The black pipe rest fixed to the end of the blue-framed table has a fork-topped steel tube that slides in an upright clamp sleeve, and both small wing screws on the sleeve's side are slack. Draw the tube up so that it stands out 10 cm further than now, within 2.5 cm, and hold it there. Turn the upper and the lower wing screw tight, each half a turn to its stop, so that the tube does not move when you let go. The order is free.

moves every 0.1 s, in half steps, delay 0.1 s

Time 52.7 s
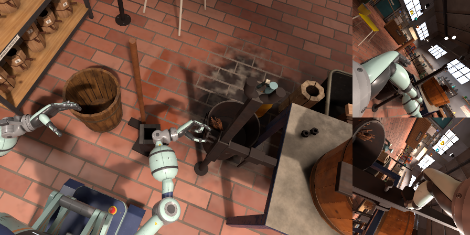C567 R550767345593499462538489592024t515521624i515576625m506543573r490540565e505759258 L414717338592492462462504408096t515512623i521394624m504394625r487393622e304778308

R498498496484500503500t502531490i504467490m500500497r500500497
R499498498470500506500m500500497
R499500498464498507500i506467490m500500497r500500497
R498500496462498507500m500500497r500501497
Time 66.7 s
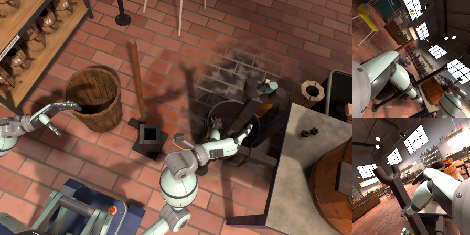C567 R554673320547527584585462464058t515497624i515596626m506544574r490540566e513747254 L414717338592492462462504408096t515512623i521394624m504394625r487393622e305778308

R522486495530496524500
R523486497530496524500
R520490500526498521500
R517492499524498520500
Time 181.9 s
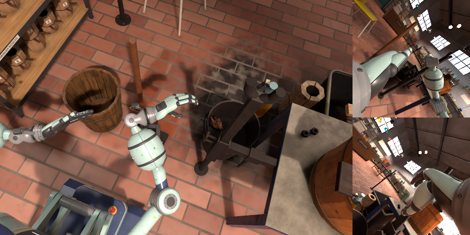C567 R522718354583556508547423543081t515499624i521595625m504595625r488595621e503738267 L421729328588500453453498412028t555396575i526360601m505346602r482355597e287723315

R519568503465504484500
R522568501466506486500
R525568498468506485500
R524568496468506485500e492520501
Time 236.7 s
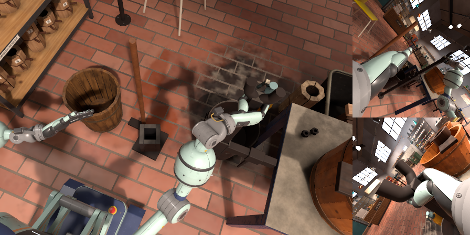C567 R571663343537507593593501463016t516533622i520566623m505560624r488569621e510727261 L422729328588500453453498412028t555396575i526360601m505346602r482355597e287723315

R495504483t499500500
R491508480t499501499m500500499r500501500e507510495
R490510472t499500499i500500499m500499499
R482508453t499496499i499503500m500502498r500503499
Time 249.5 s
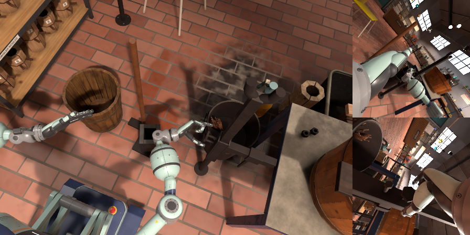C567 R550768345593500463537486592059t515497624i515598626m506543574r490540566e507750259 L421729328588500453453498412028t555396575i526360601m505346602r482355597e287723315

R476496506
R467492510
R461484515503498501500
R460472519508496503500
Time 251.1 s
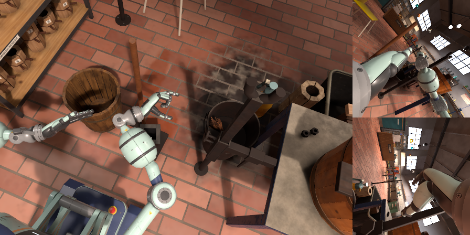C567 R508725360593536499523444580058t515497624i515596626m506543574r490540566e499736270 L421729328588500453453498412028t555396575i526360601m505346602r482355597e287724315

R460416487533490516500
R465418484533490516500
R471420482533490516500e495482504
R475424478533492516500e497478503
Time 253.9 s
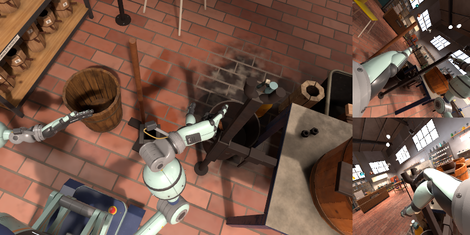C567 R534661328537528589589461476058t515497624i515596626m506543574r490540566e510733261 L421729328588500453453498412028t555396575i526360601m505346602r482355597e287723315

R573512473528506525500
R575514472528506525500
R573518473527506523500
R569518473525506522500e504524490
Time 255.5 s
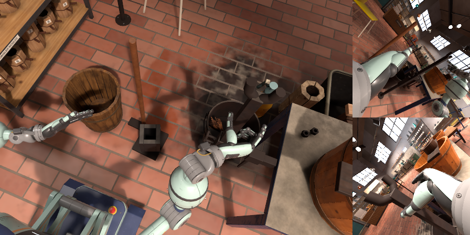C567 R562667319537509592593500462066t515493624i518601625m505547597r490538581e513741256 L421729328588500453453498412028t555396575i526360601m505346602r482355597e287723315

Rm499546518r498564530
Rm500528502
Rm500513499
Rr500507498
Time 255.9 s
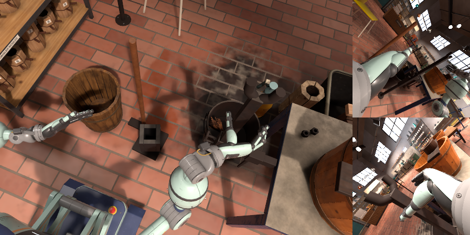C567 R562667319537509592593500462096t515488623i521605624m504602626r487602623e513741256 L421729328588500453453498412028t555396575i526360601m505346602r482355597e287723315

hold
hold
R506498515t500508502i500497501m500497500r500497500
R515498535t500509502i500495501m500495500r500495500
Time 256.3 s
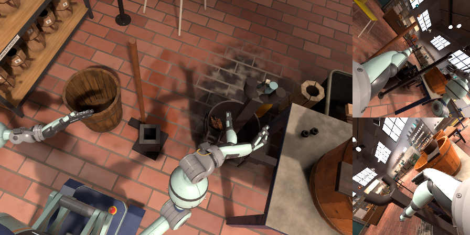C567 R562667319537509592593500462096t515488623i521605624m504606626r487607621e513741256 L421729328588500453453498412028t555396575i526360601m505346602r482355597e287723315

R518498549r500495500
R522496552t500505500i500495500m500496500r500495500
R522494552i500496500m500496500r500495500
R521494550t500502500i500496500m500496500r500495500
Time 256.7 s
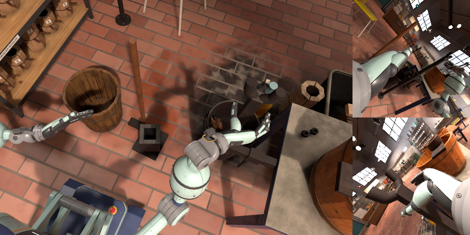C567 R566666330537509592593500463087t515498625i521598626m504601626r487600621e510738259 L421729328588500453453498412028t555396575i526360601m505346602r482355597e287723315

R516494543t500503500i500495500m500496500r500495500
R513494536t500504500m500496500r500495500
R510494524i500496500m500495500r500495500
R507496517t500503500i500496500m500495500r500495500
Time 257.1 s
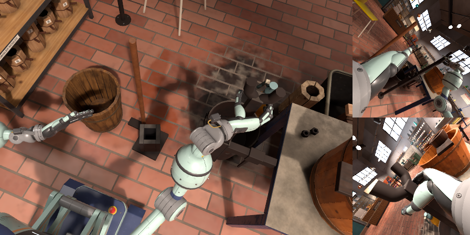C567 R570665339537509592593499463077t515502625i521593626m504596626r487594621e508732263 L421729328588500453453498412028t555396575i526360601m505346602r482355597e287723315

R504494509t500503500i500496500m500495500r500495500
R502494504t500503500i500496500m500495500r500495500
R499494498501500502500t500503500i500496500m500495500r500495500e500490500
Rt500503500i500496500m500495500r500495500
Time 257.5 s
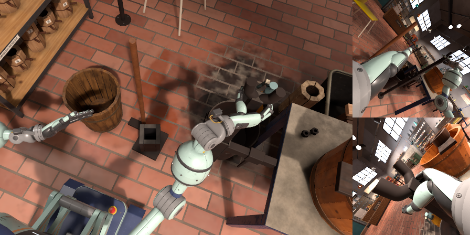C567 R570664342537509592593499463069t515505625i521588625m504589626r487588621e507730264 L421729328588500453453498412028t555396575i526360601m505346602r482355597e287723315

R500496496t500503500i500496500m500495500r500495500
R499496498t500503500i500496500m500495500r500495500
Rt500503500i500495500m500495500r500495500
R498496496t500503500i500495500m500495500r500495500
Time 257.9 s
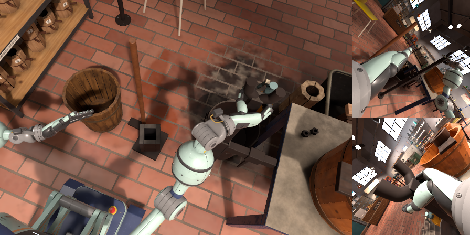C567 R571664342537509592593500463060t515508625i521583625m504583626r488581621e507729264 L421729328588500453453498412028t555396575i526360601m505346602r482355597e287724315

R498496496t500503500i500495500m500495500r500495500
Rt500504500i501495500m500495500r500495500
R498496496t500504500i501495500m500495500r500495500
R498496496t500504500i500495500m500494500r500495500
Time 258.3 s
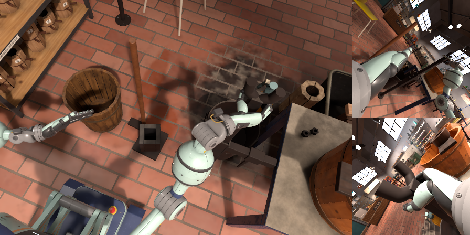C567 R571663341537509592593500463050t515512625i521577626m504577626r488575621e507728264 L421729328588500453453498412028t555396575i526360601m505346602r482355597e287723315

Rt500505500i500499500m500494500r500495500
R497496497t500505500i500501500m500494500r500501500
Rt500505500m500494500
Rt500505500m500494500
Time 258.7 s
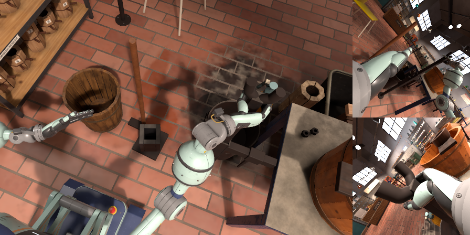C567 R571663341537509592593500463040t515517625i521576626m504570626r487574622e507728264 L421729328588500453453498412028t555396575i526360601m505346602r482355597e287723315

R497496497t500505500m500494500
Rt500506500m500499500
Rt500506500
Rt500505500m500501499
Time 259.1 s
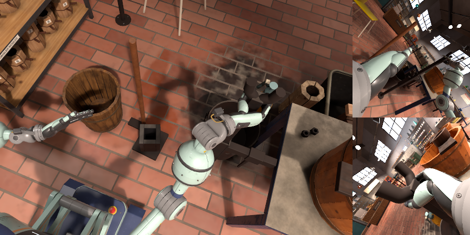C567 R571663342537509592593500463033t515523625i521576626m504566626r487575622e507728264 L421729328588500453453498412028t555396575i526360601m505346602r482355597e287723315

Rt500505500
R498494496t500505500
R498484496t500506498i500495499m500497499r500499500
R498474496t502520494i500487498m500493498r500497499
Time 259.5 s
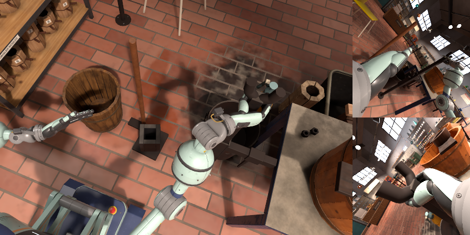C567 R571663342537509592593501463029t515528625i521577626m504567625r487575622e507727264 L421729328588500453453498412028t555396575i526360601m505346602r482355597e287723315

R496474495t505533486i500480495m500489496r500495499
R495476493t507535484i501479495m500490496r500495499
Ri501481496
Rt507532486i501484497r500496500
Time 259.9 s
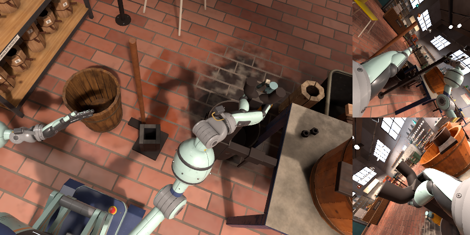C567 R571662342537509592593502463018t512532622i519570623m504561623r487572621e506726264 L422729328588500453453498412028t555396575i526360601m505346602r482355597e287723315

hold
R495472489
R495468489r501495499
R495466489
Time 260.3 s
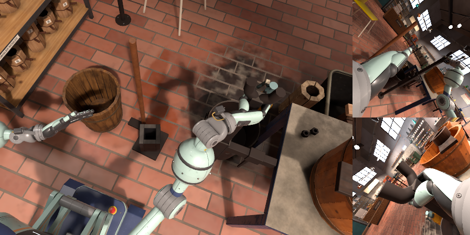C567 R571662343537509593593502463018t511532622i518570623m504560623r487571621e506726264 L422729328588500453453498412028t555396575i526360601m505346602r482355597e287723315

hold
R495468489
hold
hold
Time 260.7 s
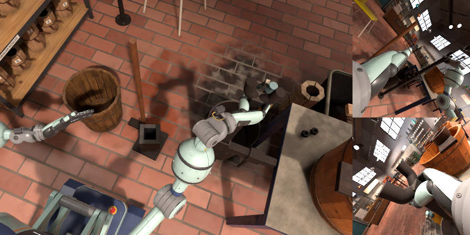C567 R571662343537508593593503463018t510532622i518570623m504560623r488570621e506726265 L422729328588500453453498412028t555396575i526360601m505346602r482355597e287723315

R495464489
R495462489
hold
R495462489
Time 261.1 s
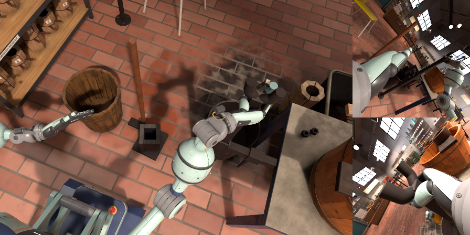C567 R571662343537508592593503462018t509532622i518570623m504560623r488570621e506725265 L422729328588500453453498412028t555396575i526360601m505346602r482355597e287723315

hold
hold
R495458489
R495454489
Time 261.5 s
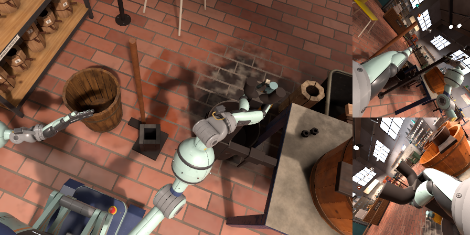C567 R571662343537508592593503462018t509532622i518570623m504560623r488569621e506725265 L422729328588500453453498412028t555396575i526360601m505346602r482355597e287723315

hold
hold
hold
R495456489
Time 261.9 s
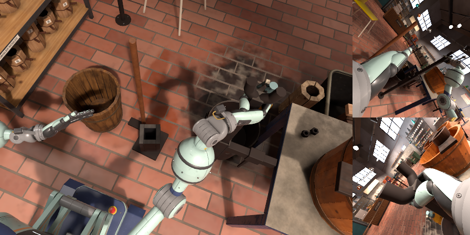C567 R571661343537508592593503462017t508532622i517570623m504560623r488569621e506725265 L422729328588500453453498412028t555396575i526360601m505346602r482355597e287723315

R495452489
R495450487
R495450487
R495450489
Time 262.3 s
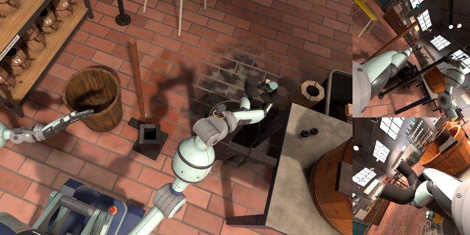C567 R571660343538508592592503462017t508532622i517570623m504559623r488569621e506723265 L422729328588500453453498412028t555396575i526360601m505346602r482355597e287723315

R495450489
R495450489
R495452489
R493452490
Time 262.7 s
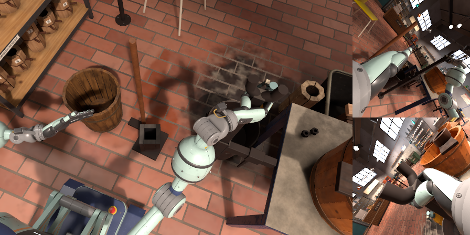C567 R571658343538508592592503462017t508532622i517570623m504559623r488569621e505721265 L422729328588500453453498412028t555396575i526360601m505346602r482355597e287723315

hold
hold
R495460489
hold
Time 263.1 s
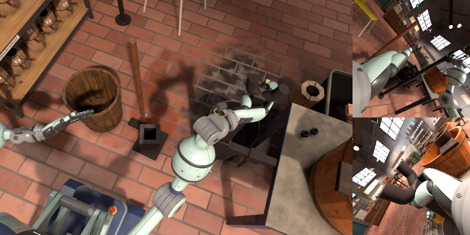C567 R571657343538508592592503462017t508532622i517570623m504559623r488569621e505720265 L422729328588500453453498412028t555396575i526360601m505346602r482355597e287723315

hold
hold
R495466487
R495470487
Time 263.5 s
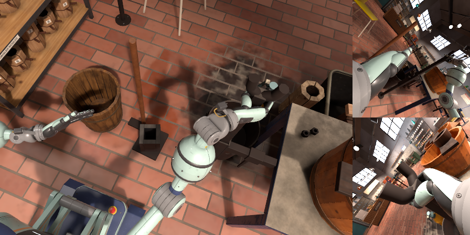C567 R571657343538508592592503462017t508532622i517570623m504559623r488569621e505720265 L422729328588500453453498412028t555396575i526360601m505346602r482355597e287723315

R495474489
R495478489
R495482489
R495486489
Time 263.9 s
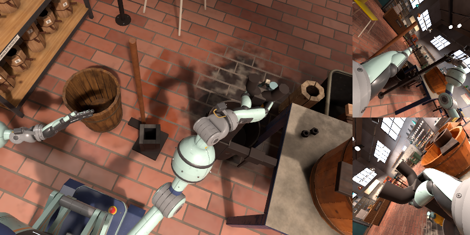C567 R571657343537507592593502462017t510532622i518570623m504559623r488569621e505721265 L422729328588500453453498412028t555396575i526360601m505346602r482355597e287723315

R495488489
R495488489
R495488489
hold
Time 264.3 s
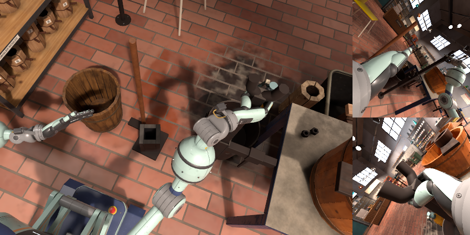C567 R571657343537508593593501463017t512533622i519569623m504560623r488569621e505722265 L422729328588500453453498412028t555396575i526360601m505346602r482355597e287723315

hold
R495490489t505530487r500495499
R495492489
R495496489
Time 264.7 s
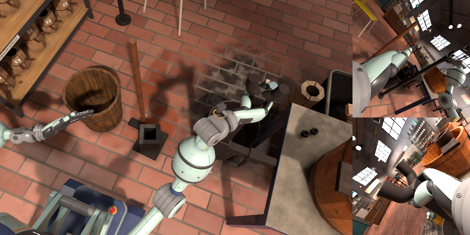C567 R571658343537508593593501463016t513533622i519569623m504560623r488569621e506722265 L422729328588500453453498412028t555396575i526360601m505346602r482355597e287724315

R495498489
hold
hold
hold
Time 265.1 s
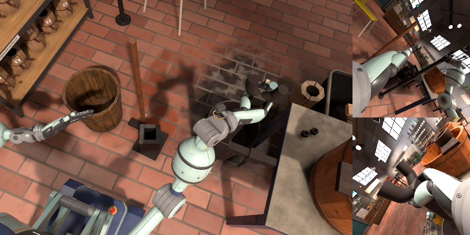C567 R571659343537508593593501463016t513533622i519569623m504560623r488569621e506723265 L422729328588500453453498412028t555396575i526360601m505346602r482355597e287724315

R495496489
R495502489t503530487
R497506488
R497504488
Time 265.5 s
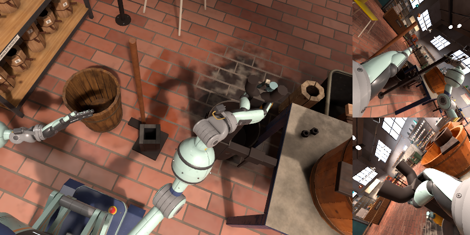C567 R571660343536508593593501463016t513533622i519568623m504560623r488569621e506724265 L422729328588500453453498412028t555396575i526360601m505346602r482355597e287723315

R496502486
R496502486
R497500488
R497498488
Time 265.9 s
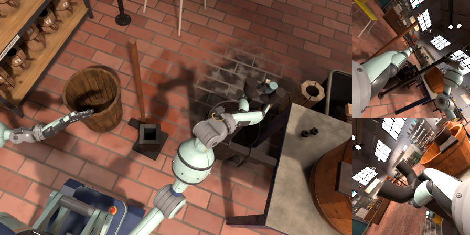C567 R571663343536508593593501463016t513533622i519568623m504560623r488569621e506727265 L422729328588500453453498412028t555396575i526360601m505346602r482355597e287723315

R496498486t502530487
R496500486
hold
hold
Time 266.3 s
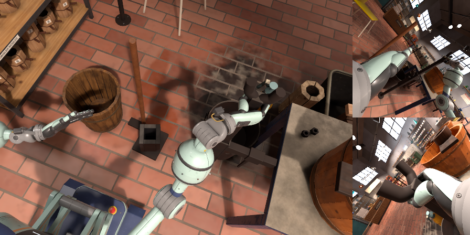C567 R571663343536508593593501464015t514533622i519568623m504560623r488569621e506727265 L422729328588500453453498412028t555396575i526360601m505346602r482355597e287723315

Rt499522491i501491498m500496498r500496499
R496500486t499508498i500497500m500498500r500499500
R496506486t500499500i500501500m500501500r500501500
R496510484
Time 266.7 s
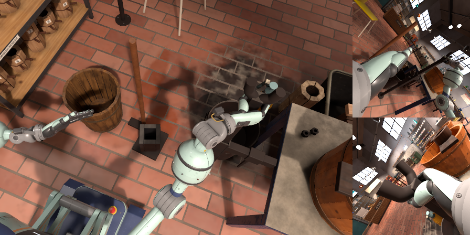C567 R571663343536508593593501464017t514532623i519568623m504561623r488570622e506728265 L422729328588500453453498412028t555396575i526360601m505346602r482355597e287724315

R494512481t499500499i500501500m500500499
R491512473t499500499i500501500m500499499r500500499
R483510455t499499499i500502500m500500498r500501499e509530490
R475506435t500493500i500507501m500505498r500503499e515540479
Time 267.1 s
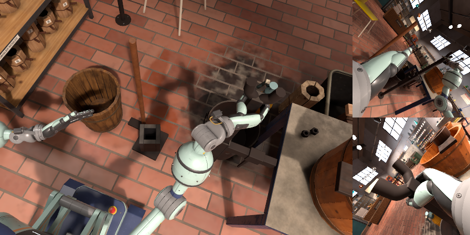C567 R570666341536508593593500464028t514528623i519572624m504569626r488575622e507731264 L422729328588500453453498412028t555396575i526360601m505346602r482355597e287723315

R466500415t501488501i501512501m499506497r499506499
R462500416500502500500t502484501i502518501m500510498r499511500
R468508431t501484501i502515501m500514499r499511500
R475506441498500501500t501488500i501511500m500513500r500511500
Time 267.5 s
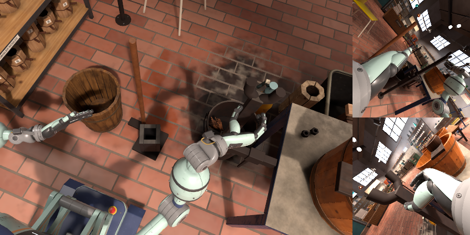C567 R564667325537508592593500462056t515513624i520588625m504580624r488583621e511739259 L421729328588500453453498412028t555396575i526360601m505346602r482355597e287723315

R475500461492502497500t500491500i500509500m500510501r500510500
R471500482485502491500t500492500i500507500m500507501r500508500
R460504497477504486500t500495500m500504501r500504500
R451508501471504482500i500500501r500501500e504502494
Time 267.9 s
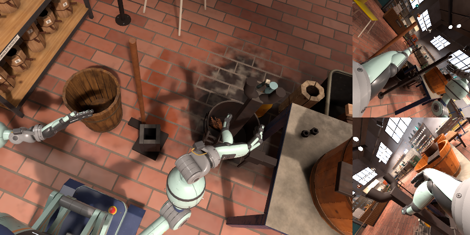C567 R558668319539513591592493462081t515501624i521600625m504593625r487595622e513742256 L421729328588500453453498412028t555396575i526360601m505346602r482355597e287724315

R447510503468504481500i500498500
R450514506468504481500i500497500
R455518512466504482500i500497499
R457522516466502482500i500498500
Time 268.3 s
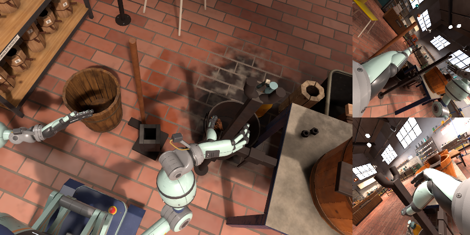C567 R548671320545526585588472462081t515499624i521598625m504594625r487595621e514741255 L421729328588500453453498412028t555396575i526360601m505346602r482355597e287723315

R459524517467502484500i500498500
R460528519465502484500i500498500
R464530522465502484500
R467532525465500484500
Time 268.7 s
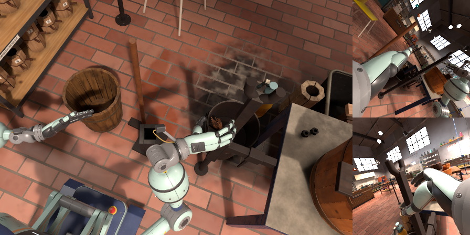C567 R540678324551540576582452469080t515499624i521595625m504594625r487595621e513741255 L421729328588500453453498412028t555396575i526360601m505346602r482355597e287723315

R472534525465500484500e497502503
R474536526465500484500e497502503
R476538525463500485500e494504507
R477540527464500487500e491504510
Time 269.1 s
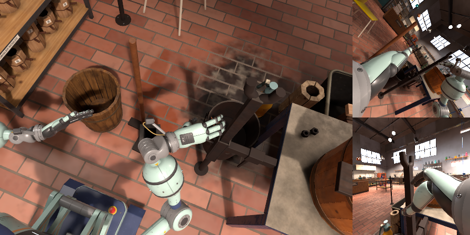C567 R534686329558551563576437483080t515499624i521594625m504594625r487595621e513741255 L421729328588500453453498412028t555396575i526360601m505346602r482355597e287723315

R479540526466500486500
R480542526466500486500
R483546527464500487500
R484546529464500487500
